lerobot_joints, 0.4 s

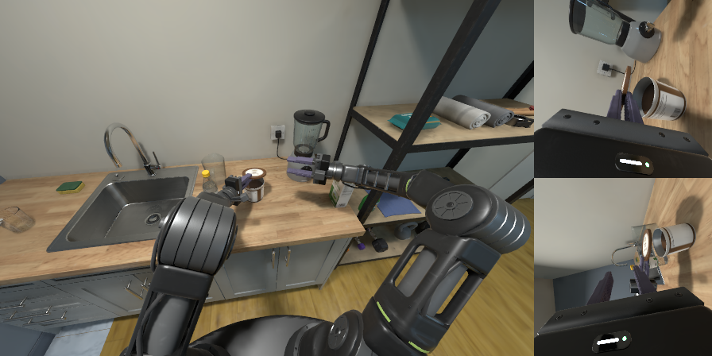R joints 41 23 22 99 67 66 -34, 605 -187 268, 48 87 -9, -4 -7 -100, 45. L joints -61 52 -59 118 -28 -55 -46, 665 -17 172, 83 -51 -22, -24 2 -97, 9. Torso joints 592. Camera 56 -14 698, 74 -11 -66, -14 -99 0
{"right_j1.pos": 41.5, "right_j2.pos": 23.1, "right_j3.pos": 22.3, "right_j4.pos": 98.9, "right_j5.pos": 67.2, "right_j6.pos": 66.1, "right_j7.pos": -34.5, "right_grip.pos": 41, "left_j1.pos": -61.1, "left_j2.pos": 51.9, "left_j3.pos": -59.4, "left_j4.pos": 117.9, "left_j5.pos": -28.3, "left_j6.pos": -54.5, "left_j7.pos": -46.2, "left_grip.pos": 8, "t1.pos": 591.7}

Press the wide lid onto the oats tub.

{"right_j1.pos": 41.5, "right_j2.pos": 23.1, "right_j3.pos": 22.3, "right_j4.pos": 98.9, "right_j5.pos": 67.2, "right_j6.pos": 66.1, "right_j7.pos": -34.5, "right_grip.pos": 41, "left_j1.pos": -60.7, "left_j2.pos": 55.3, "left_j3.pos": -60.5, "left_j4.pos": 118.0, "left_j5.pos": -26.8, "left_j6.pos": -57.9, "left_j7.pos": -50.9, "left_grip.pos": 6, "t1.pos": 591.5}
